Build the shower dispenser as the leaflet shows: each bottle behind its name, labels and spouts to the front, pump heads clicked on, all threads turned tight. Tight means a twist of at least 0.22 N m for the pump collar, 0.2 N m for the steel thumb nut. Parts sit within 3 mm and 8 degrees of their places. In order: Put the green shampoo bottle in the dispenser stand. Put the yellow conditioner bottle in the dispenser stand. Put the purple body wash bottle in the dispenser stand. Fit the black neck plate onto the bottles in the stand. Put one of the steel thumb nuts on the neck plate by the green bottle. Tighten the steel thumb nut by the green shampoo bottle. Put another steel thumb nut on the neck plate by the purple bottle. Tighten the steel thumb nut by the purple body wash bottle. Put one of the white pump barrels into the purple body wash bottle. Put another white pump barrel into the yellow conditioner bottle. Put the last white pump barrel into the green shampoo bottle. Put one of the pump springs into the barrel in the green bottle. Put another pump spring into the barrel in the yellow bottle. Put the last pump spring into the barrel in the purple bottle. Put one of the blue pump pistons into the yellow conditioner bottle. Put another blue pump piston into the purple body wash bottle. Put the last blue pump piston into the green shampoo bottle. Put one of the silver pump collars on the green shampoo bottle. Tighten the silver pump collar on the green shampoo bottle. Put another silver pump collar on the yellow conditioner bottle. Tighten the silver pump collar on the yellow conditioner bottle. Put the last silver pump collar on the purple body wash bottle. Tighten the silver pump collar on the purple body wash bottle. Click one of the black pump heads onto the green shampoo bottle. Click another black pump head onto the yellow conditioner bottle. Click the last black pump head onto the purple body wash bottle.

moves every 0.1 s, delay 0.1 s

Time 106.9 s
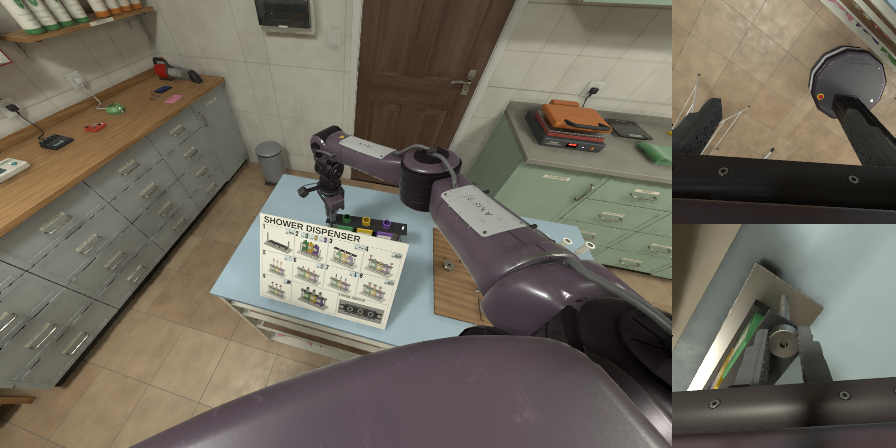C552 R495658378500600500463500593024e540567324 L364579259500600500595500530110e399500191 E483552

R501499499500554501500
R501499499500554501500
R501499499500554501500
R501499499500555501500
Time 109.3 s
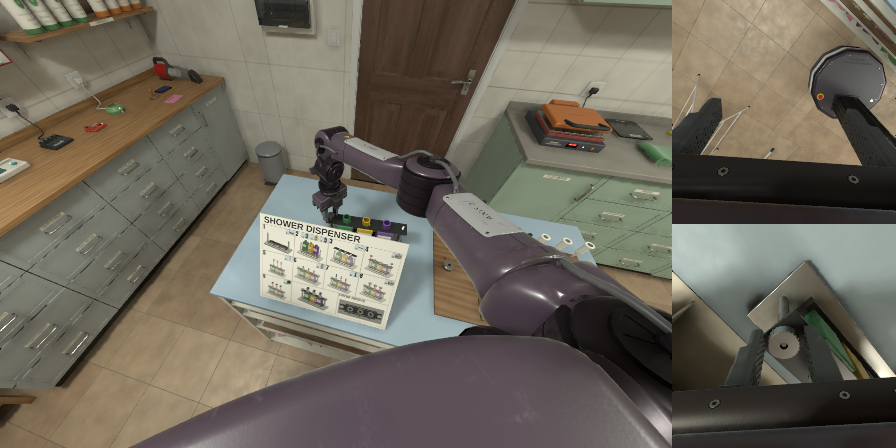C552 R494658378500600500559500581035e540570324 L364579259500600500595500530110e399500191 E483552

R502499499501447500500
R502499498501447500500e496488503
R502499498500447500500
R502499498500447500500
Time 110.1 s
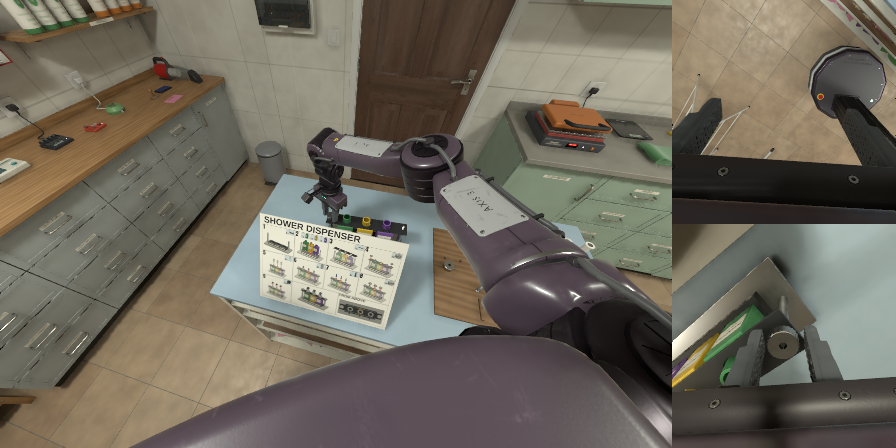C552 R495658378500600500421499562035e540562325 L364579259500600500595500530110e399500191 E483552

R502499498500447500500
R502499498501447500500
R502499498500447500500
R502499499500447500500
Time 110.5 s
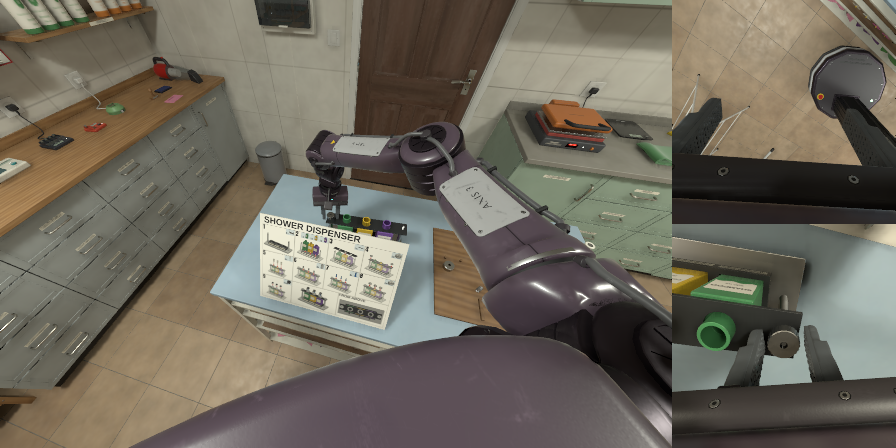C552 R495658378500600500401500485035e540558325 L364579259500600500595500530110e399500191 E483552

R501499499501447500500e495497500
R501499499500447500500e495502498
R502500498500447500500e496503500
R502499499500447500500e496502498
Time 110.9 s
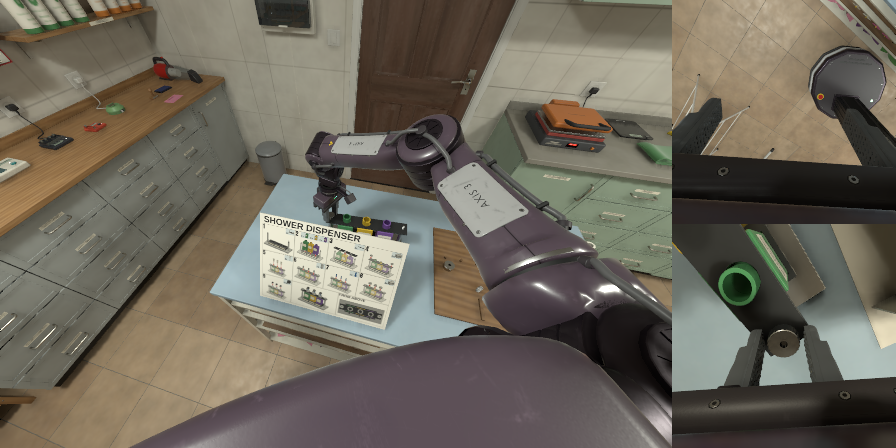C552 R495657378500600500444500417035e539555325 L364579259500600500595500530110e399500191 E483552

R502499499500447500500e495502498
R501500498500447500465e495503498
R502499499500447500500
R502500498500451500500
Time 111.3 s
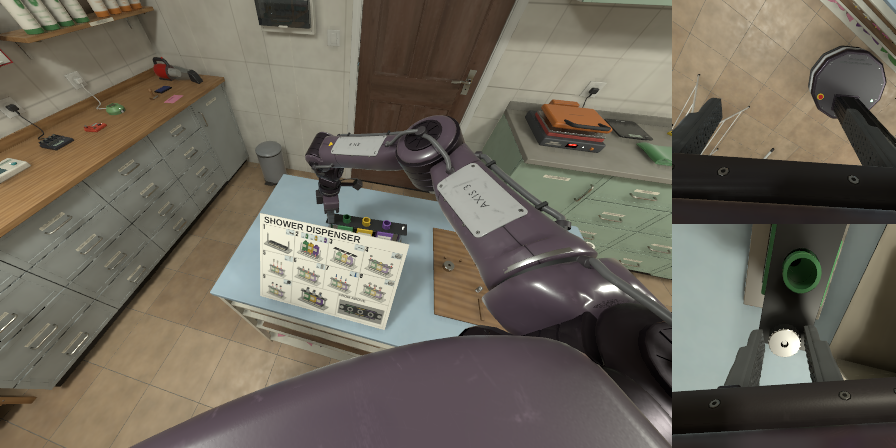C552 R495658378500600500531500405035e538555325 L364579259500600500595500530110e399500191 E483552

R501498499500469500500
hold
R501499499
hold
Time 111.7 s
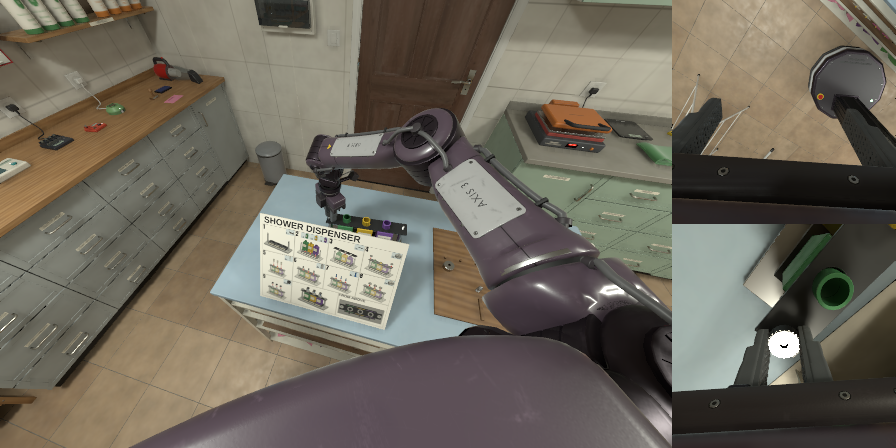C552 R495658378500600500556500417024e537553325 L364579259500600500595500530110e399500191 E483552

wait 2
R501499499501523501500
R501499499501545501500
R501499499500553501500
R501499499500553501500
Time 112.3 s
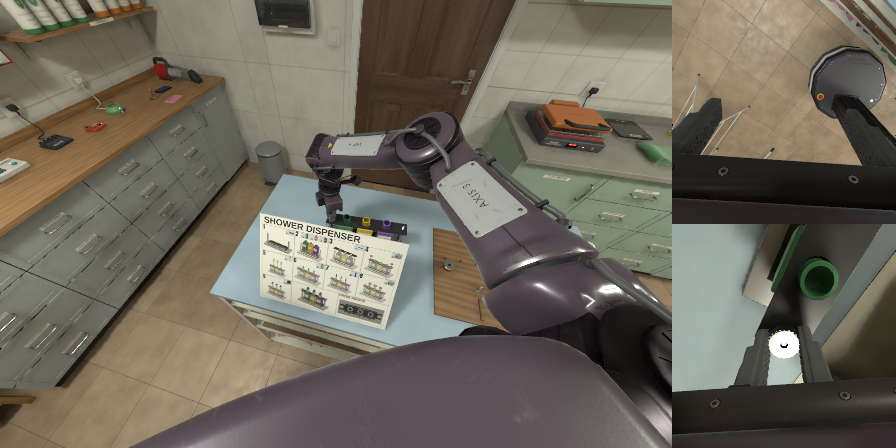C552 R495658378500600500515500401024e539556325 L364579259500600500595500530110e399500191 E483552

R501499499500553501500
R501499499500553501500
R501499499500553501500
R501499499500553501500
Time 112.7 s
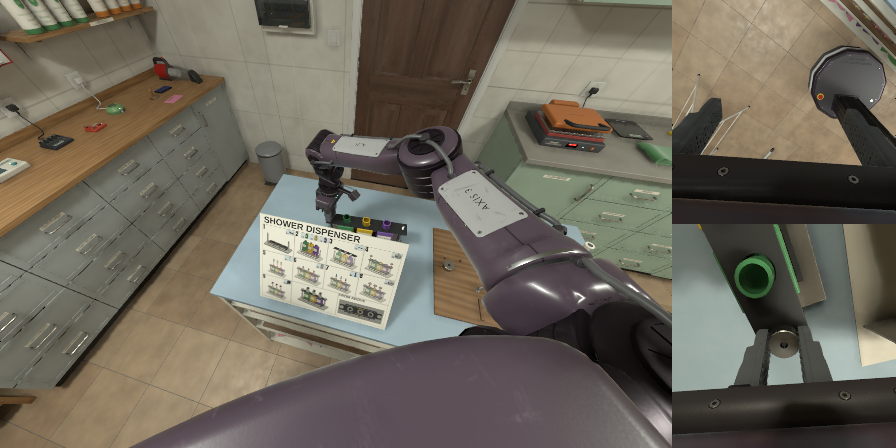C552 R495658378500600500446500416024e539560325 L364579259500600500595500530110e399500191 E483552

R501499499500553501500
R501499499500553501500
R501499499500554500500
R501499499500554500500
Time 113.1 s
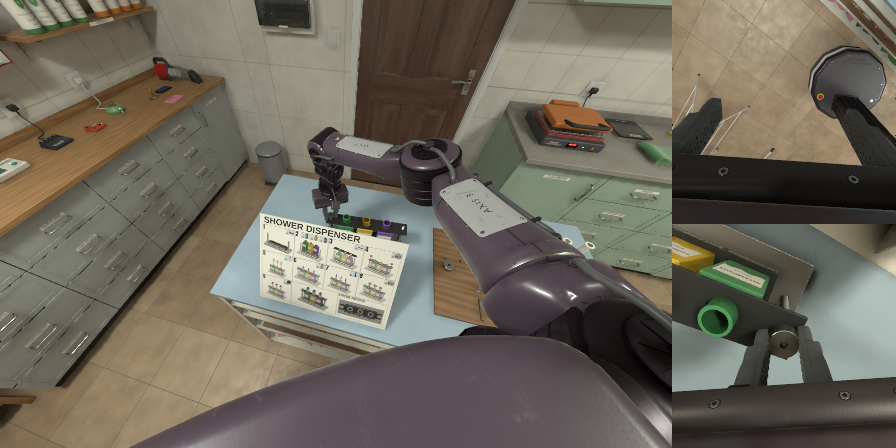C552 R495658378500600500402500481024e540564325 L364579259500600500595500530110e399500191 E483552

R501499499500553501500
R501499499500553501500
R501499499500553500500
R501499499500553500500
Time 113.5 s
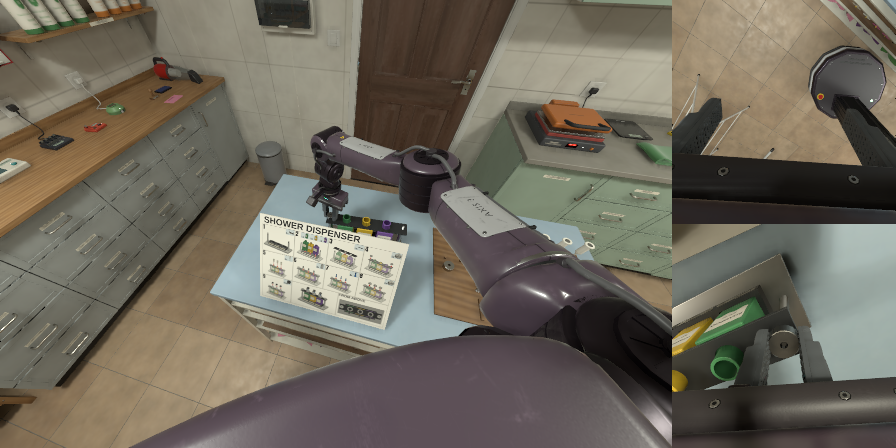C552 R495658378500600500419500559024e540568324 L364579259500600500595500530110e399500191 E483552

R501499499500553501500
R501499499500553501500
R501499499500553500500
R501499499500553500500
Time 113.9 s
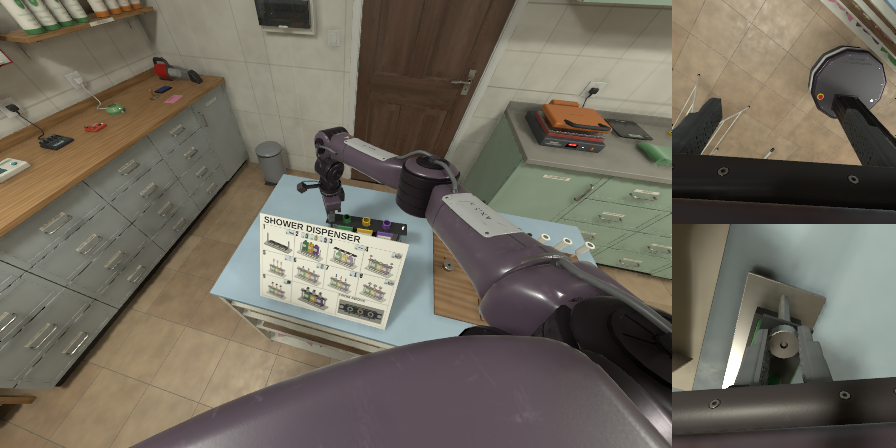C552 R495658378500600500498500600024e540572323 L364579259500600500595500530110e399500191 E483552

R501499499500553501500
R501499499500554501500
R501499499500553500500
R501499499500553500500
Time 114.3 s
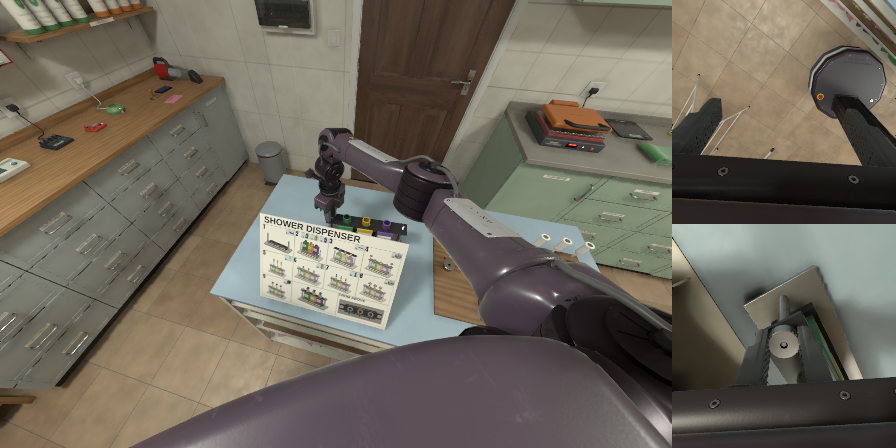C552 R495658378500600500565500576024e540574323 L364579259500600500595500530110e399500191 E483552

R501500499501553501500
R501500499501553501511
R501500499500553500500
R501500499500550501500
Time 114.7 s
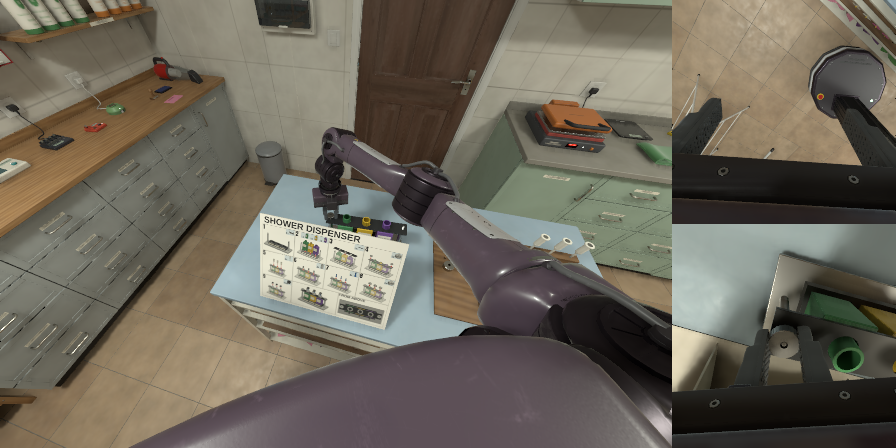C552 R495658378500600500600500505024e540576322 L364579259500600500595500530110e399500191 E483552

R501500499500530501500
R502499499500510500500
hold
hold
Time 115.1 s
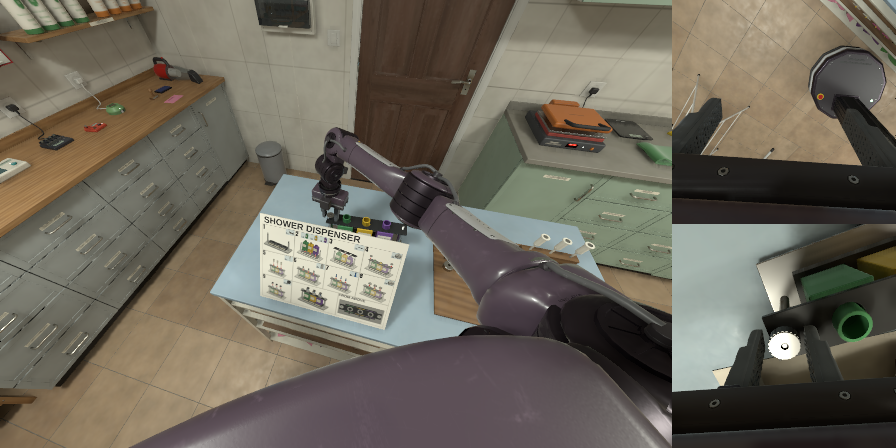C552 R495658378500600500591500459035e540577321 L364579259500600500595500530110e399500191 E483552

hold
hold
hold
hold
R501499498500478500500
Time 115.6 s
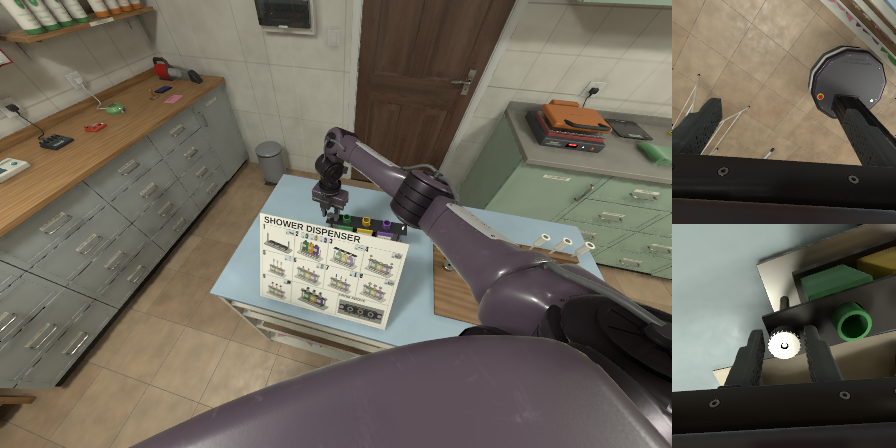C552 R495658379500600500591500459035e540577321 L364579259500600500595500530110e399500191 E483552

R501499498500456500500
R502499498501450500500
R502499498501449500500
R502500498500449500500
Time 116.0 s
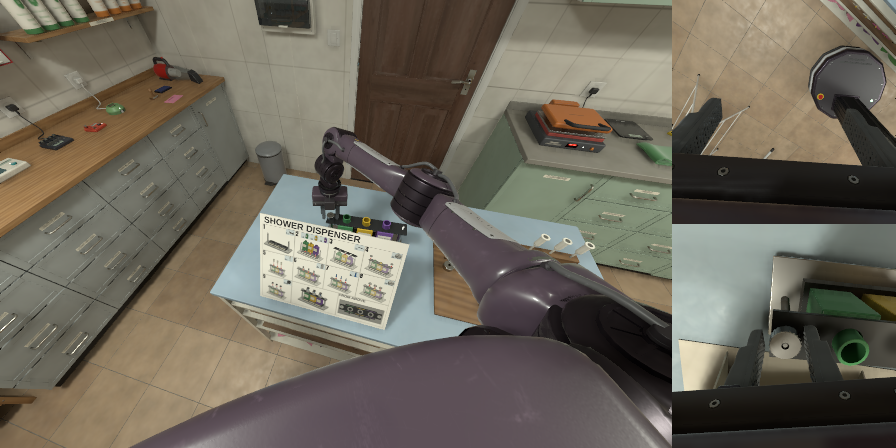C552 R495658378500600501598500519035e541576322 L364579259500600500595500530110e399500191 E483552

R502499498500449500500
R502499498500449500500e494490503
R501499499500449500500
R502498499500449500500
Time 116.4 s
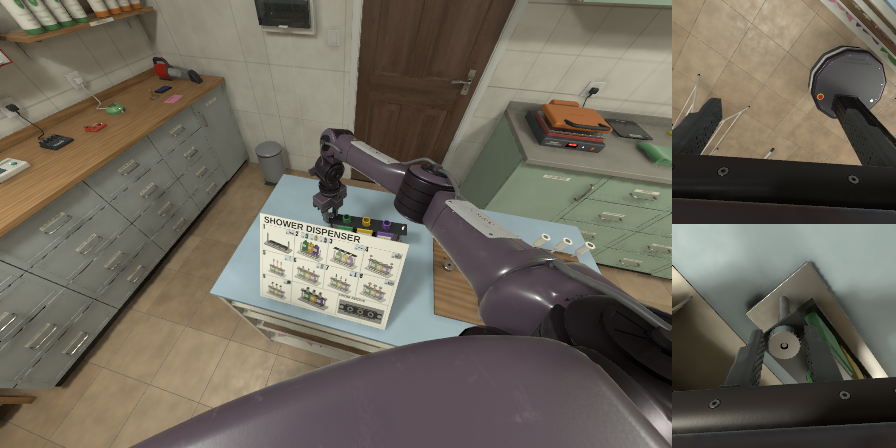C552 R495658378500600500555500583035e540572323 L364579259500600500595500530110e399500191 E483552

R502499498500449500500
R502499498501449500500
R502499498501449500500
R502499498500450500500
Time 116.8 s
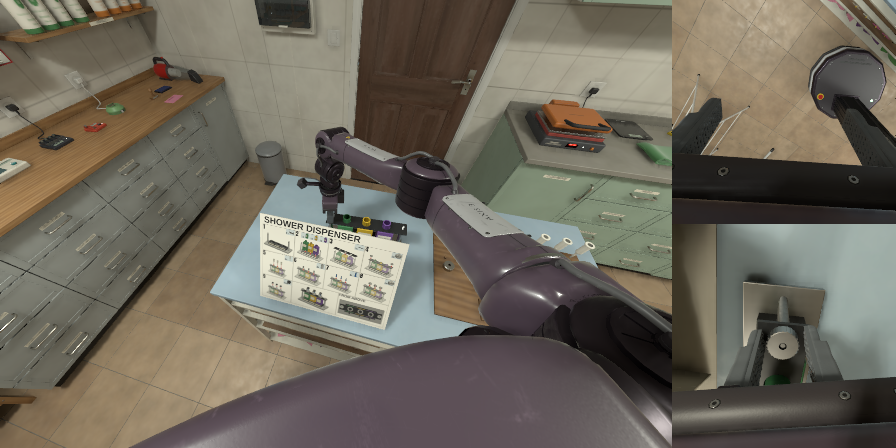C552 R495658378500600501480499598035e541570323 L364579259500600500595500530110e399500191 E483552

R501499498500450500500
R501499498500449500500
R502499498501449500500e496490502
R502499499501449500500
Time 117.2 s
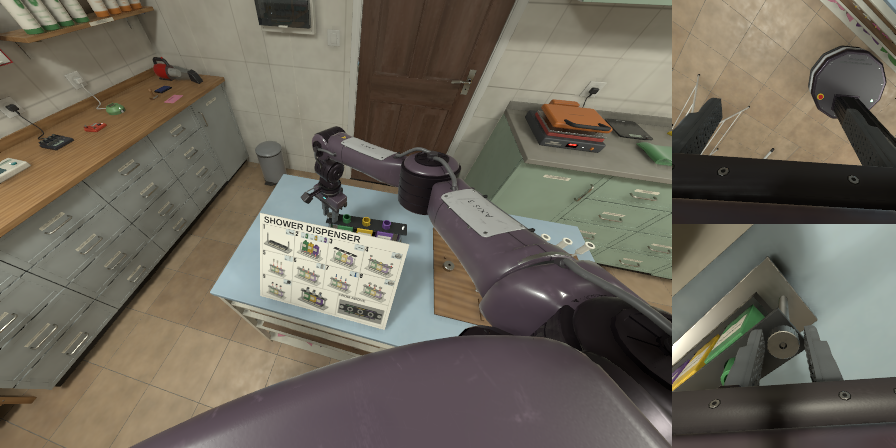C552 R495658378500600500417500556035e540567324 L364579259500600500595500530110e399500191 E483552

R503499499500449500500
R502499498500449500500
R501499498500449500500
R502499498500449500500
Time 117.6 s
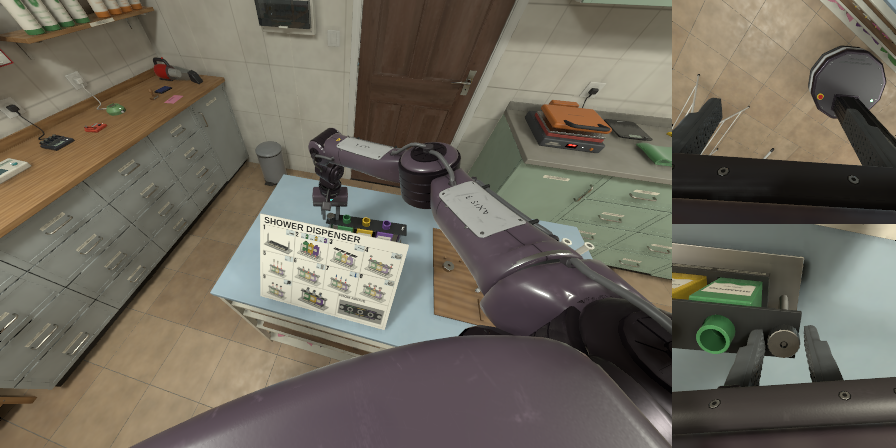C552 R495659379500600500400500490035e540565324 L364580259500600500595500530110e399501191 E483552

R501499499501449500500
R502499498500450500500
R502499498500449500500
R501499498500449500500
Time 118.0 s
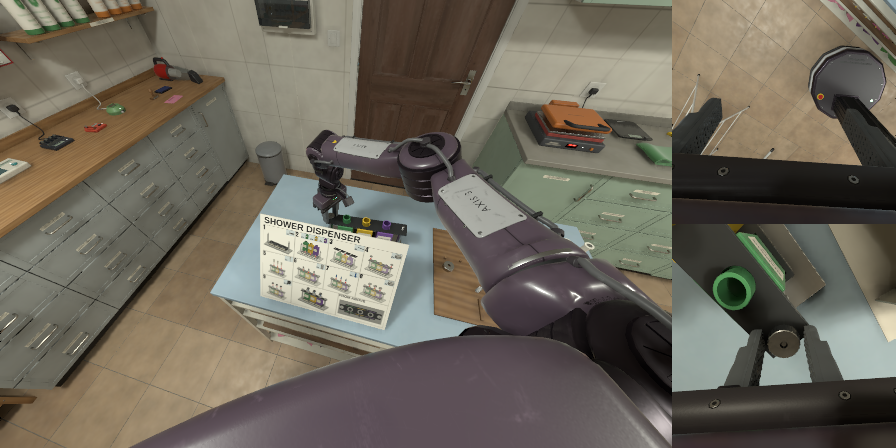C552 R495659378500600500444500417035e539560325 L364580259500600500595500530110e399501191 E483552

R502499499500449500465
R501499499500449500500
R502499499500453500500e495496499
R502499498500471501500
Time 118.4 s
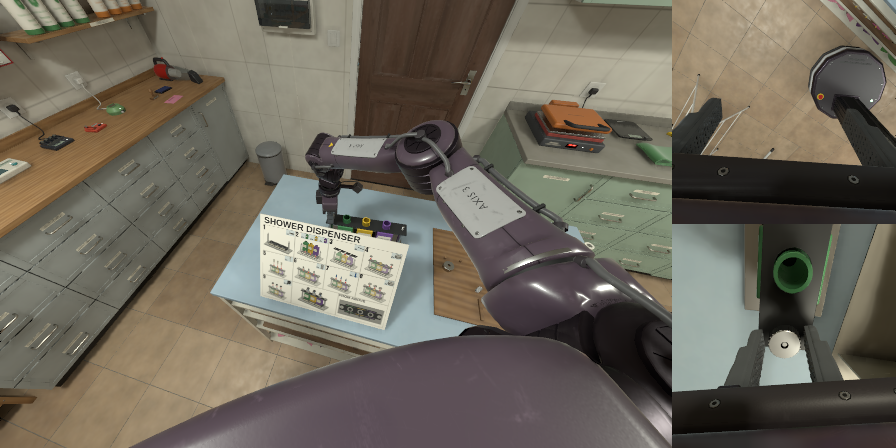C552 R495658378500600500519500402031e538556325 L364580259500600500595500530110e399501191 E483552

hold
hold
hold
hold
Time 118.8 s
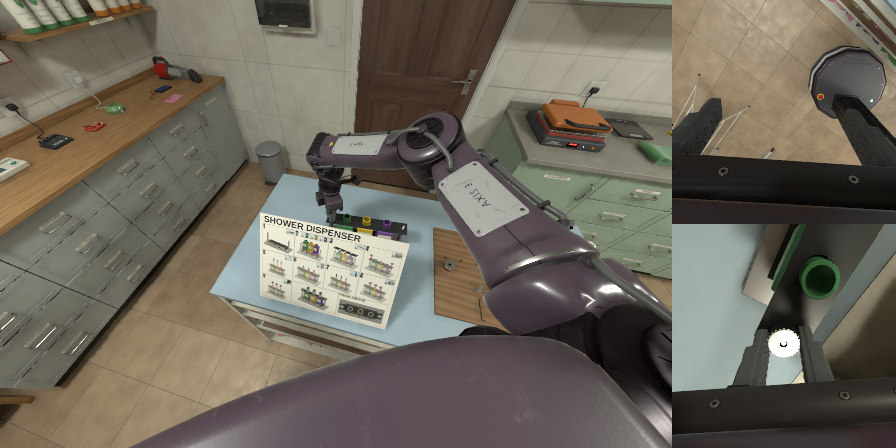C552 R495657378499600500535500406026e539554325 L364579259500600500595500530110e399500191 E483552

hold
R502499499500522500500
R502499499500543500500
R502499499500550500500
R502499499500551500500
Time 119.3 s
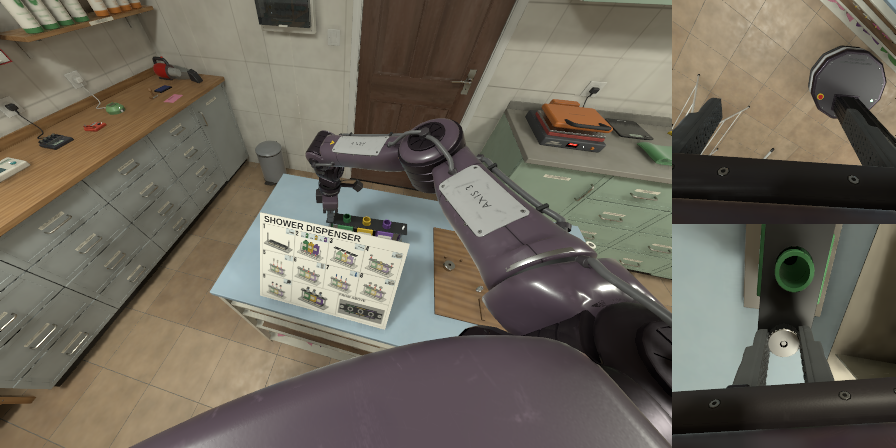C552 R495657378500600500484500401026e540558325 L364579259500600500595500530110e399500191 E483552

R502499499500551500500
R502499498500550500500
R502499498500550500500
R502499498500551501500
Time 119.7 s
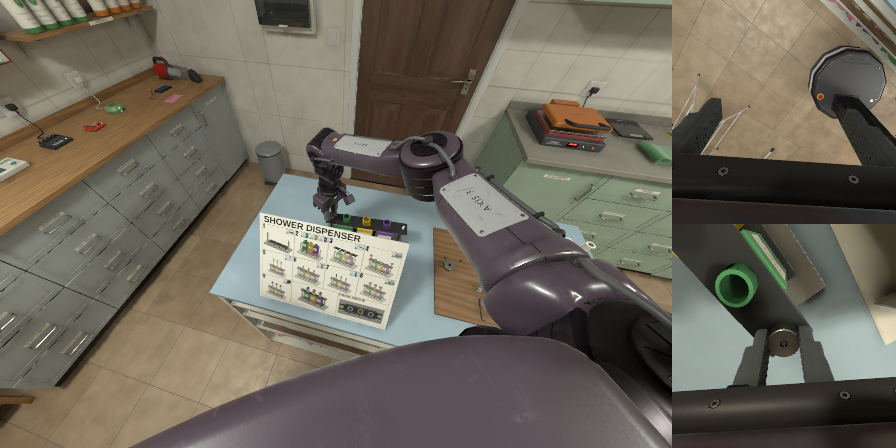C552 R495657378500600500425500433025e540561325 L364579259500600500595500530110e399500191 E483552

R502499498500551501500
R502499498500549500500
R502499498500544500500
R501499498500539501500
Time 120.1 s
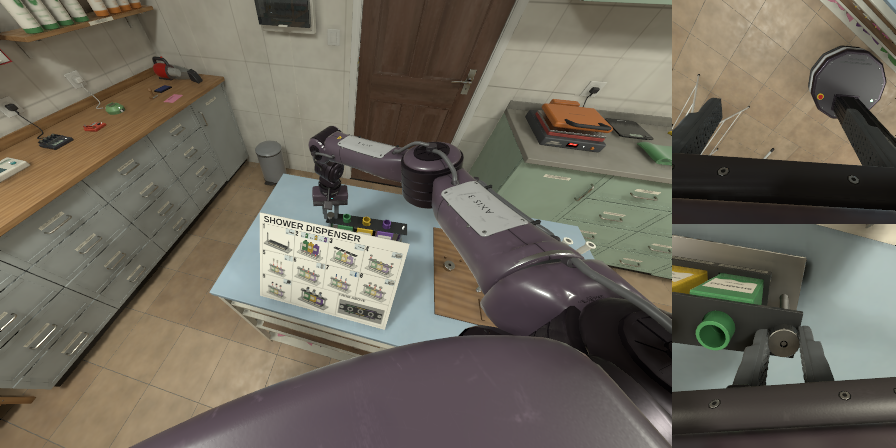C552 R495657379500600501401500511025e541566324 L364579259500600500595500530110e399500191 E483552

R501499498500537501500
R501499498500536501500
R501499498500536501500
R501499498500536501500
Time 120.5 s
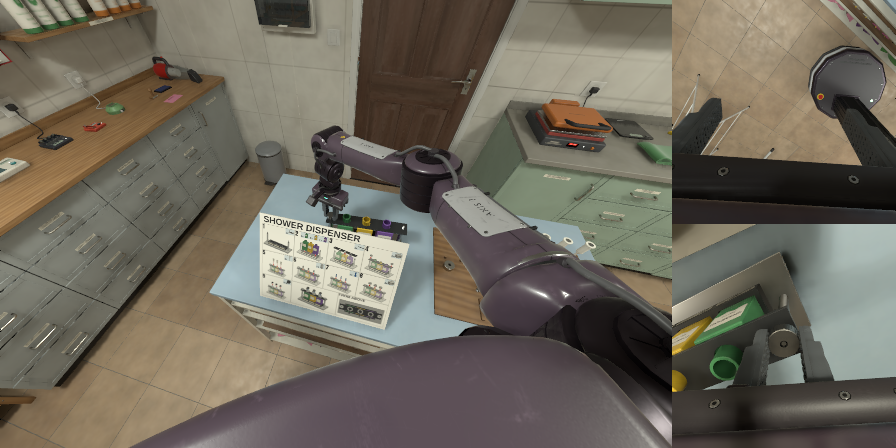C552 R495658378500600501418500557025e541568324 L364579259500600500595500530110e399500191 E483552

R501499498500536501500
R501499498500536501500
R500499498500536501500
R500499498500536501500
